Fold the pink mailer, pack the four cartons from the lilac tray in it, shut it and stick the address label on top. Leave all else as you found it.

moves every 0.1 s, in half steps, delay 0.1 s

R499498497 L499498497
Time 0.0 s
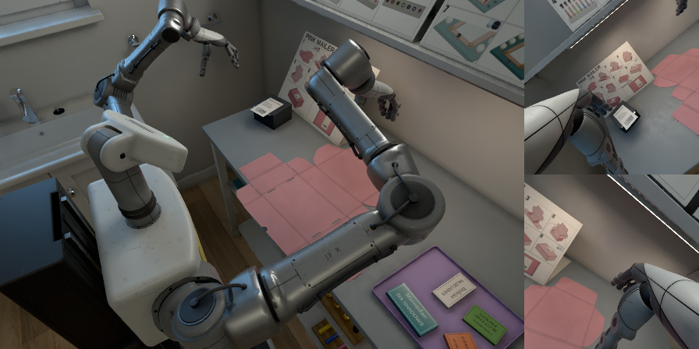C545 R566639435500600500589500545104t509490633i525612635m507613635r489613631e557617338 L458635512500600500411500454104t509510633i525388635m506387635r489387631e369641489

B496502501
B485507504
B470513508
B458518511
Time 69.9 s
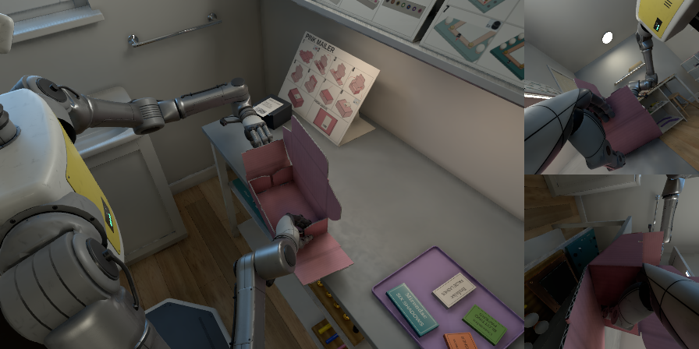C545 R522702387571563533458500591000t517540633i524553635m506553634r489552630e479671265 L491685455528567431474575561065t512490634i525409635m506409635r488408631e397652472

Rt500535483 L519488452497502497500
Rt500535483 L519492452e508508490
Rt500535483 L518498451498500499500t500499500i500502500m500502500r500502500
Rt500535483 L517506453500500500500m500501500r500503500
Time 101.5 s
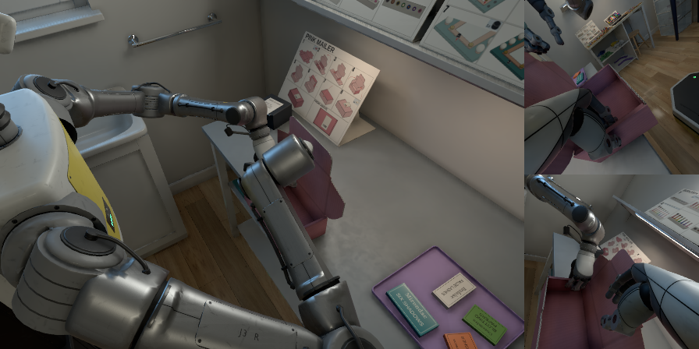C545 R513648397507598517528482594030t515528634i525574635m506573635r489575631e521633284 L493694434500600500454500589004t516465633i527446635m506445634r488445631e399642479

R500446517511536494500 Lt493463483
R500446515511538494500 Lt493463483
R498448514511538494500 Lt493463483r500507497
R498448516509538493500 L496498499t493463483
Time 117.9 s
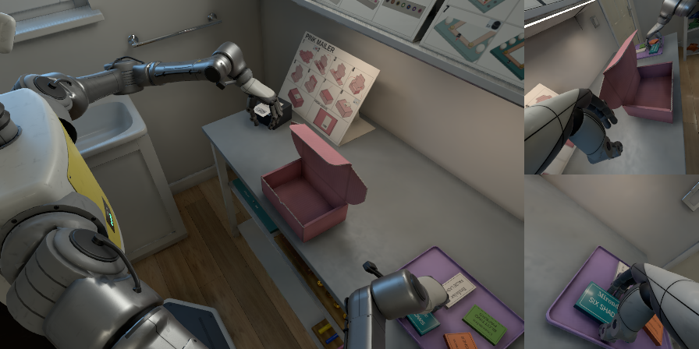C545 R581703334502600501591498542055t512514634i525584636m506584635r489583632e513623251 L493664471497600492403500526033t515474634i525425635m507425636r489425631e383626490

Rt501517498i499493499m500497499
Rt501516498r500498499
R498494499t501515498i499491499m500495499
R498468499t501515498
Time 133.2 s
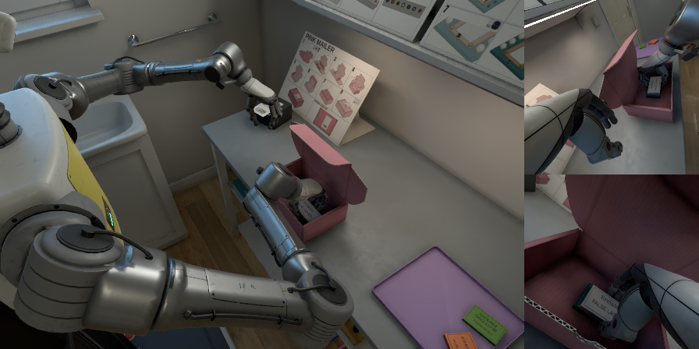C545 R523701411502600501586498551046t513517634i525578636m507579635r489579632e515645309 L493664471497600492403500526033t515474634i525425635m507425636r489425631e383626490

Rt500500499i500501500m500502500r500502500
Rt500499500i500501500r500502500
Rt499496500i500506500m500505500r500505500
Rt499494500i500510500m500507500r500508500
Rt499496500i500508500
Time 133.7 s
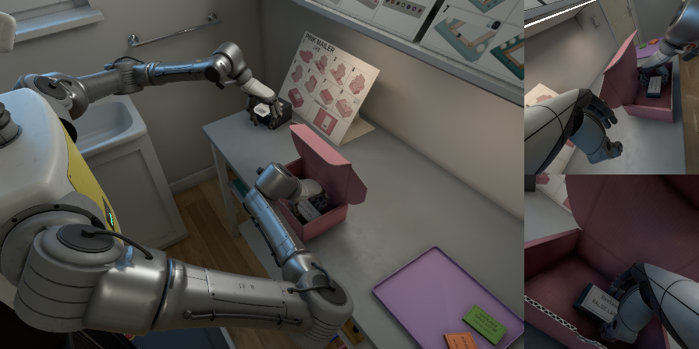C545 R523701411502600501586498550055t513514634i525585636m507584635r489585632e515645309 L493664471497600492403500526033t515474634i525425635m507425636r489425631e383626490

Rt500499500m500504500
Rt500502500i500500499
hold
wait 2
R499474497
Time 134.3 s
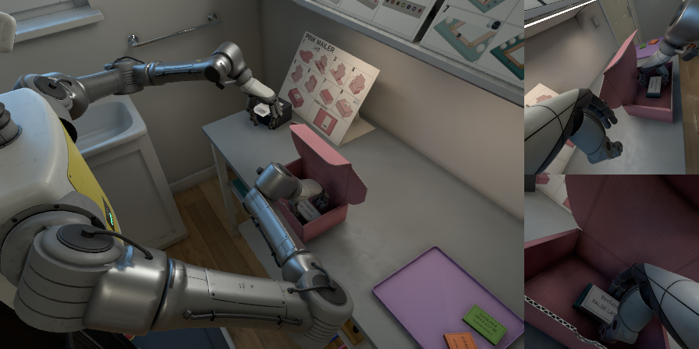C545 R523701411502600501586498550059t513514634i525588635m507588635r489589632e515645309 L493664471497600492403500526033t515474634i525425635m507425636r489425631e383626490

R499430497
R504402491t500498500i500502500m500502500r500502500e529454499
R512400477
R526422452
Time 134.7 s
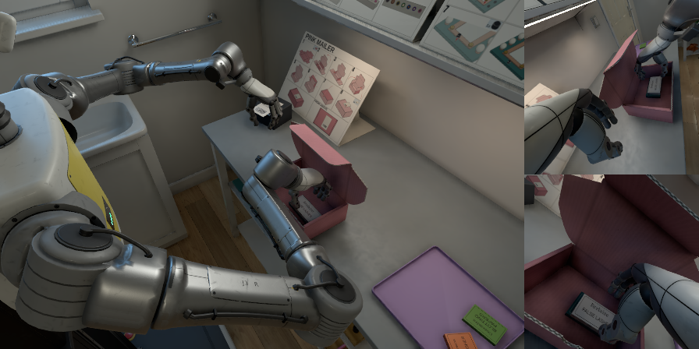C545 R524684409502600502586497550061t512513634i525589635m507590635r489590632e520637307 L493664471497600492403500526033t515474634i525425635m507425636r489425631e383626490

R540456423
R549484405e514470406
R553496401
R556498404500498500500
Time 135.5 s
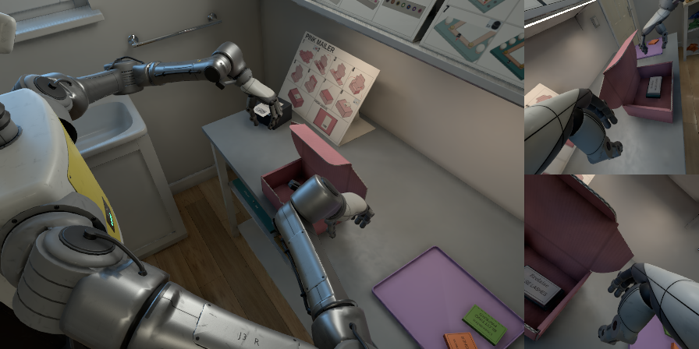C545 R548679373502600502585497553062t512512634i525590635m507590635r489590632e521624269 L493664471497600492403500526033t515474634i525425635m507425636r489425631e383626490

R578510424
R584512430500496500500
R587514434
R588514436500496500500
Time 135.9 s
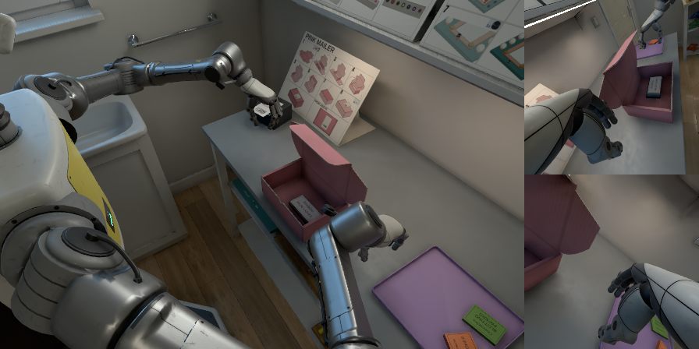C545 R565682358502600501583498555062t512512634i525590635m507590635r489590632e519618258 L493664471497600492403500526033t515474634i525425635m507425636r489425631e383626490

R587514438e500476485
R587512438501496498500e503476493
R588514436
R587514438501496498500
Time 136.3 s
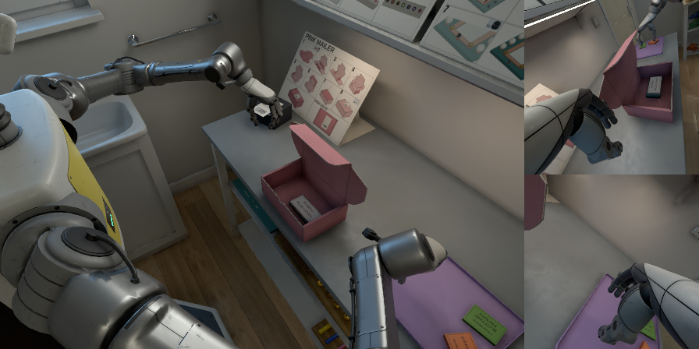C545 R584686345501600502582498558062t512512634i525590635m507590635r489590632e519612255 L493664471497600492403500526033t515474634i525425635m507425636r489425631e383626490

R586514437
R587512438499496497500
R587514438
R587514440501496498500
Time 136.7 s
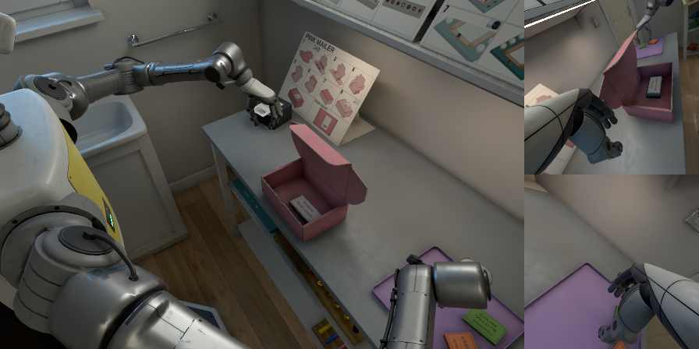C545 R603689332501600501580498560062t512512634i525590635m507590635r489590632e521610258 L493664471497600492403500526033t515474634i525425635m507425636r489425631e383626490

R587514438
R569508452499498497500
R530502478
R504498495
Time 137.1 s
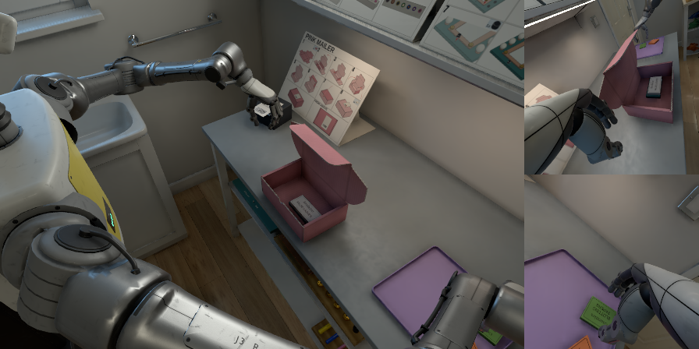C545 R617692322502600502579497562062t512512634i525590635m507590635r489590632e524610265 L493664471497600492403499526033t515474634i525425635m507425636r489425631e383626490

hold
hold
R497500501500500500500
R497504501
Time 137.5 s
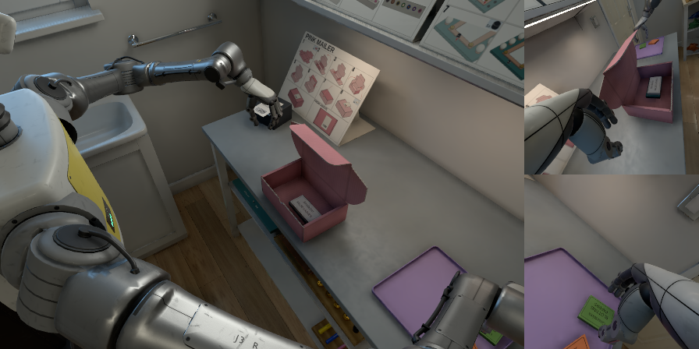C545 R617692322502600502579497562062t512512634i525590635m507590635r489590632e524610266 L493664471497600492403500526033t515474634i525425635m507425636r489425631e383626490

R495528502e506514522
R492552503
R495554502
R496542500
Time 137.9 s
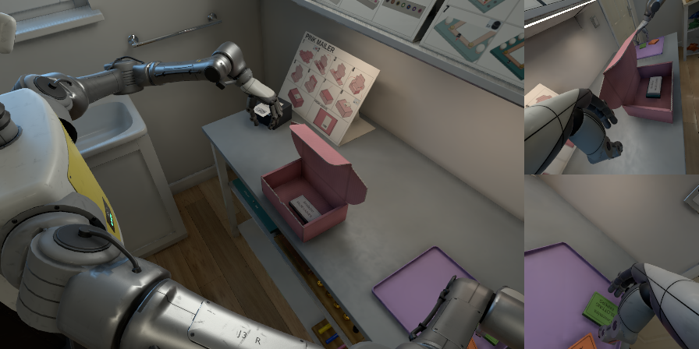C545 R617701323502600502579498562062t512512634i525590635m507590635r489590632e524615269 L493664471497600492403500526033t515474634i525425635m507425636r489425631e383626490

R496520499
hold
Rt500503500i500497500m500498500r500498500
Rt501506500i500494500m500495500r500495500
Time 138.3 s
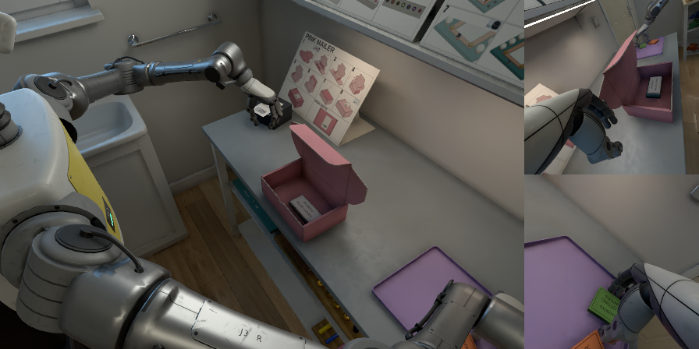C545 R617703323502600502579498562062t512512634i525589635m507590635r489590632e524617270 L493664471497600492403500526033t515474634i525425635m507425636r489425631e383626490

R497498501
Ri500495500m500495500r500495500
Rt501504500i500495500m500495500r500495500
Rt500499500i500500501m500495500r500494500
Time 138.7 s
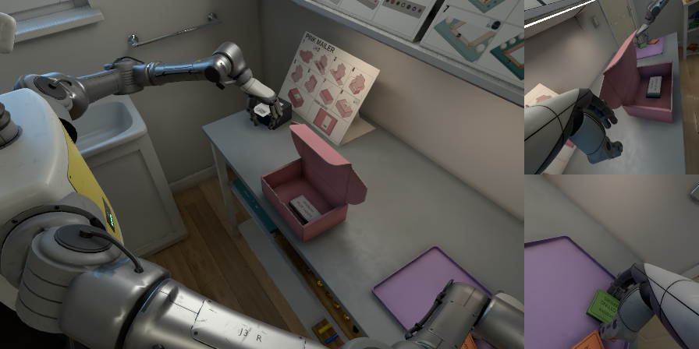C545 R617703323502600501579498562052t513516634i525583635m507584635r489584632e524617271 L493664471497600492403500526033t515474634i525425635m507425636r489425631e383626490

Rt500502500i499500500m499500500
Rt500508500i499497500m500500499r500499499
Rt501515498i499494499m500499499r500498499
Rt501516498i500493499m500496499r500497499
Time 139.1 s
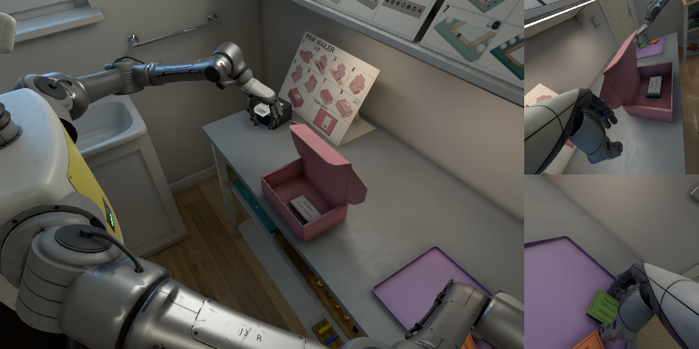C545 R617703323502600501579498562050t513517634i525583635m506584635r489582631e524617271 L493664471497600492403500526033t515474634i525425635m507425636r489425631e383626490

Rt501515498i500491499m500494499r500497500
Rt501514498
Rt501514498
Rt501514498
R496494500t501515498
R496466500t501515498
R496442499t501515498r500497499
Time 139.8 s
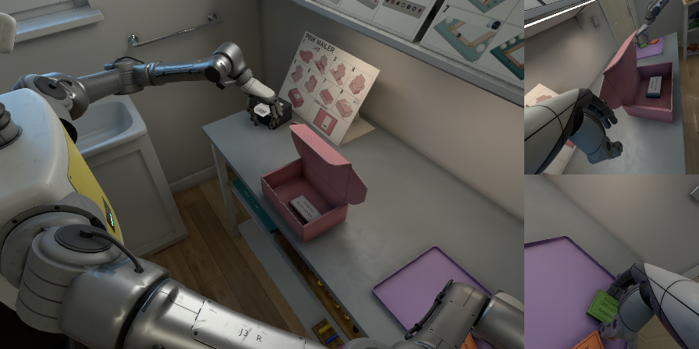C545 R616701323502600501579498562049t513517634i525582635m507583635r489580631e524615269 L493664471497600492403499526033t515474634i525425635m507425636r489425631e383626490

R496450499t501515498
R496478500t501515498
Rt501514498
Rt501515498
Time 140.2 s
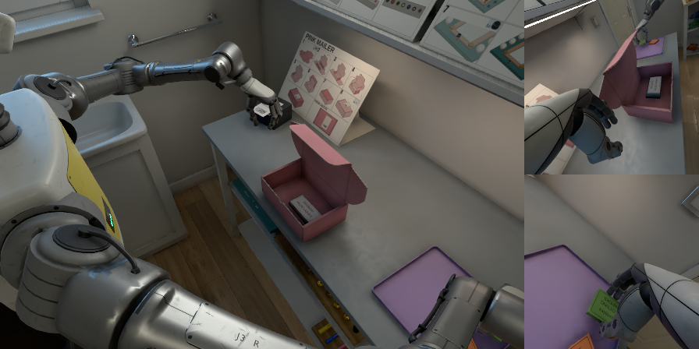C545 R616695323502600501579497562049t513517634i525582635m507583635r489579631e524612267 L493664471497600492403500526033t515474634i525425635m507425636r489425631e383626490

Rt501515498
Rt501515498
Rt501515498
R497496501t501515498
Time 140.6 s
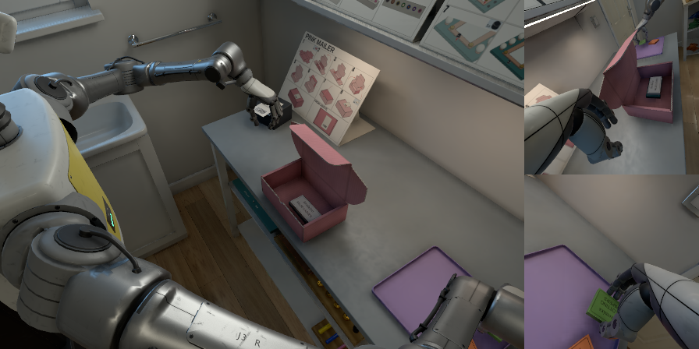C545 R617695323502600502579497562049t513517634i525582635m507583635r489579631e524612267 L493664471497600492403500526033t515474634i525425635m507425636r489425631e383626490

Rt501515498
Rt501515498
Rt501515498
Rt501515498
R478492513t501515498
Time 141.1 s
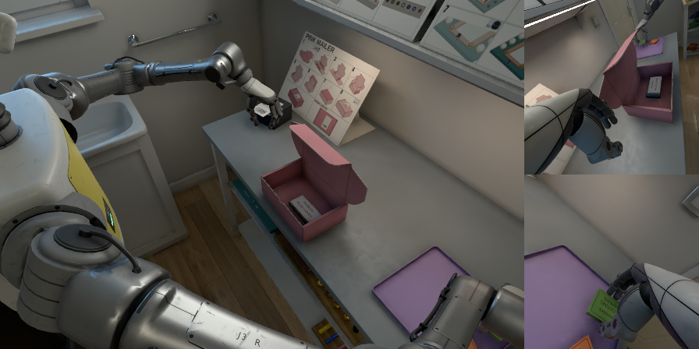C545 R617695323502600502579497562049t513517634i525582635m507583635r489579631e524612267 L493664471497600492403499526033t515474634i525425635m507425636r489425631e383626490

R442484537500502500500t500515498
R414476554500504500500t500515498
R404474561500504500500t500514498
R406476561502504501500t500514498
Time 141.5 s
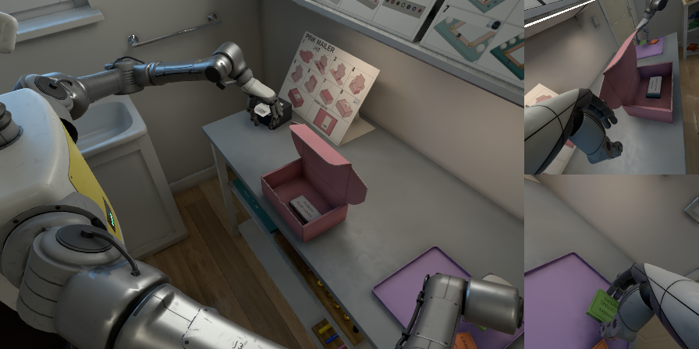C545 R605692331502600501580497560049t513517634i525582636m507583635r489579631e521611259 L493664471497600492403499526033t515474634i525425635m507425636r489425631e383626490

R406478561502504501500t500515498
R406478561499504502500t500515498e494510493
R408478562499504502500t500515498e499508502
R408476562t500515498e501510507
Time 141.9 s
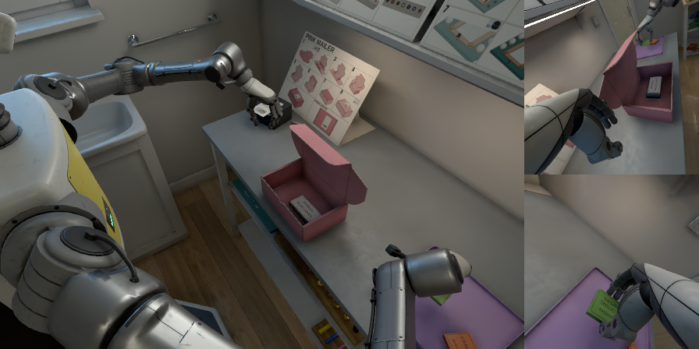C545 R586687344503600501582497557049t513517634i525582636m507583635r489579631e519613255 L493664471497600492403499526033t515474634i525425635m507425636r489425631e383626490

R407476560501502503500t500514498e503516514
R409476560501504503500t500514498i499491498e506516522
R408478562499504502500t500515498e510520530
R410478563500504500500t500515498e512522539
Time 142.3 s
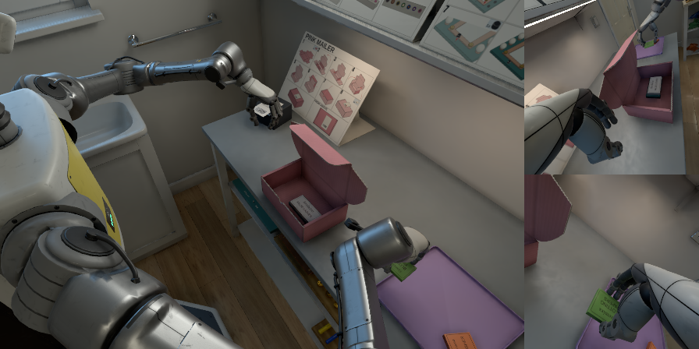C545 R567682357502600502584497555049t513517634i525582635m507583635r489579631e519616258 L493664471497600492403500526033t515474634i525425635m507425636r489425631e383626490

R413480566t500515498
R417484572499502502500t500515498
R419488577499504502500t500515498
R426492582t501515498
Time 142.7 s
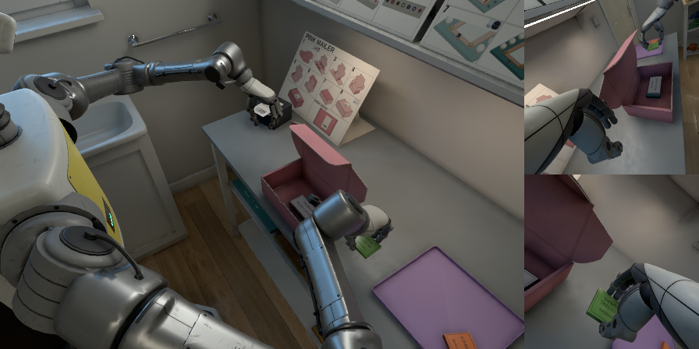C545 R549679371502600502585497553049t513517634i525582635m507583635r489579631e522623270 L493664471497600492403499526033t515474634i525425635m507425636r489425631e383626490

R433496587498502499500t501515498e515530597
R436498591498502499500t501515498
R437500591500502500500t501515498
R439502592t501515498
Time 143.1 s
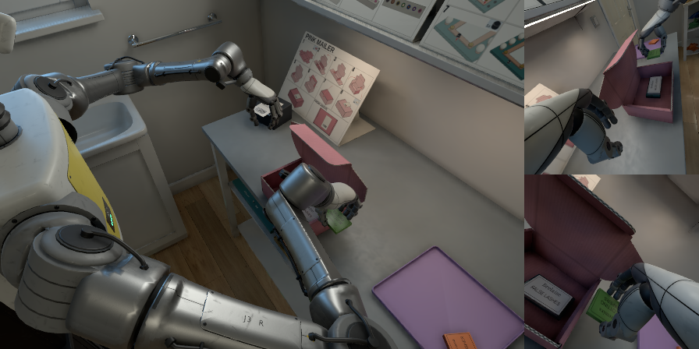C545 R535678390503600501586497551049t513517634i525582635m507583635r489579631e524630290 L493664471497600492403499526033t515474634i525425635m507425636r489425631e383626490

R443500593t501515498e493522607
R443502593t501515498e489516608
R446502592500500500500t501515498e483512607
R446504592t501515498e477512605
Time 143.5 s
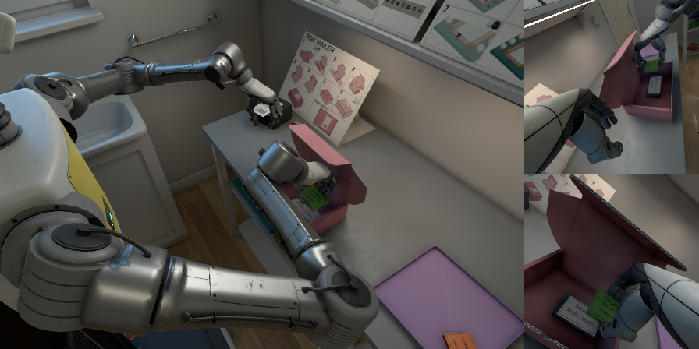C545 R524679410502600501586498551049t513517634i525582635m507583635r489579631e521634312 L493664471497600492403499526033t515474634i525425635m507425636r489425631e383626490

R446502592t501515498e472510603
R449520583t501515498e466514590
R459548565t501515498e462524567
R475576540t501515498e463536539
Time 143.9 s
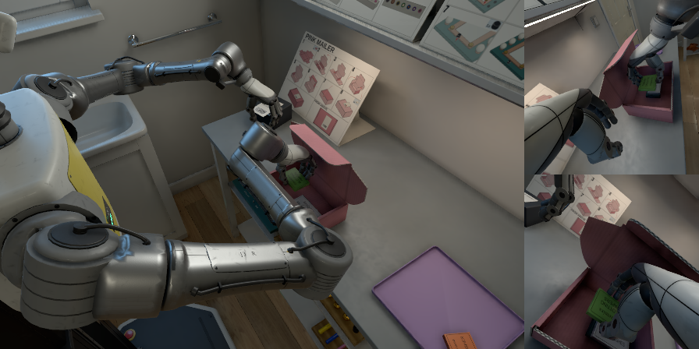C545 R513683429502600500586498550049t513517634i525582635m507583635r489579631e514637331 L493664471497600492403500526033t515474634i525425635m507425636r489425631e383626490

R490596515t501515498e467544513
R498590499t501515498e475540498
R500564494t501515498e483528495
R500534494t500507499i499496500m500498500
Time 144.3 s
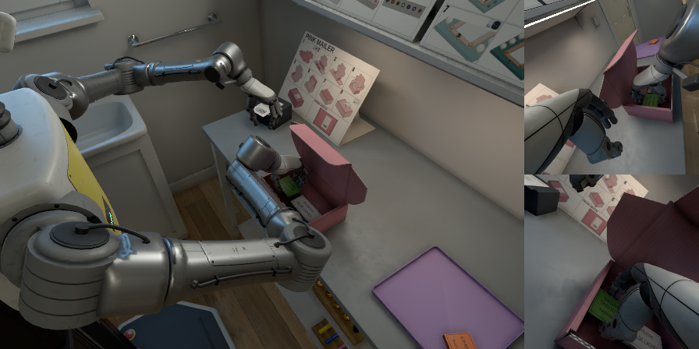C545 R511701433502600500586498550049t513517634i525582635m507583635r489579631e509644333 L493664471497600492403500526033t515474634i525425635m507425636r489425631e383626490

R500514496t500501500i500499500m500499500
Rt500499500i500501500m500501500r500501500 L499498497
R500502496
Rt500499500i500501500m500501500r500502500
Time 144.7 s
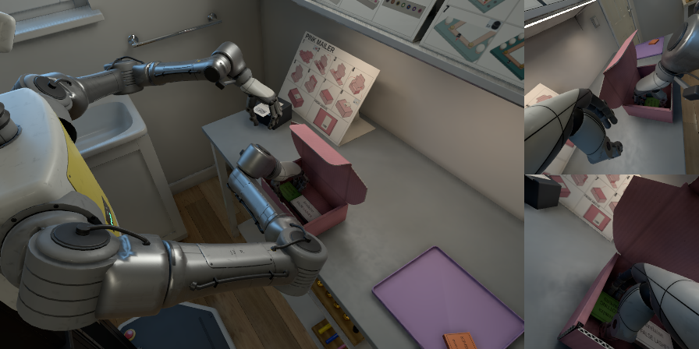C545 R511703433503600501586497550052t513516634i525583635m507584635r489579630e508645333 L493664471497600492403500526033t515474634i525425635m507425636r489425631e383626490

Ri500501500m500502500r500503501
Rt499495500i500506500m500505500r500507501
Ri500506500m500506500r500513501
Rt500497500m500504500r500514500
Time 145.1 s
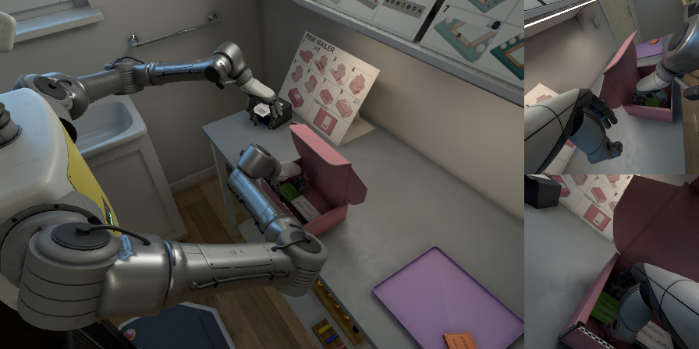C545 R511704433503600501586497550060t512513634i525588635m507588635r489586631e508645333 L493664471497600492403500526033t515474634i525425635m507425636r489425631e383626490

Rr500506500
Rr500500501
Rt500499500r500497500
hold
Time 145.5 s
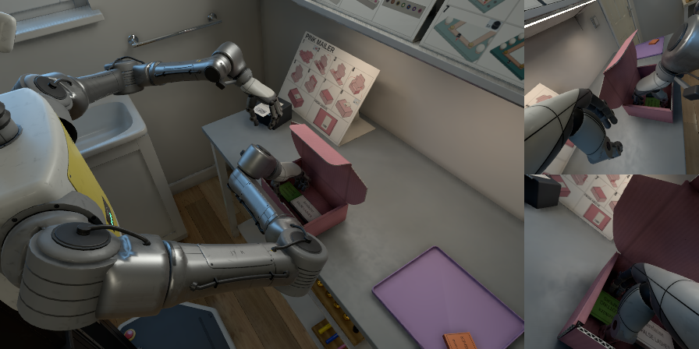C545 R511704433502600501586498550062t512512634i525590635m507590635r489591631e508645332 L493664471497600492403500526033t515474634i525425635m507425636r489425631e383626490

hold
R499474497
R499432497t500499500
R502398494t499497500i500504500m500504500r500503500e528456505
R504390491r500504500e533448505
